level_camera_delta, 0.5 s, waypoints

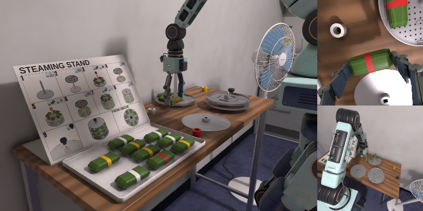R 71 304 1030, 0 100 0, 61 0 79, 89. Base. Camera 379, 0 31 95, 100 -1 0

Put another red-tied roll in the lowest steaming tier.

R558501609500503500495 B500500500
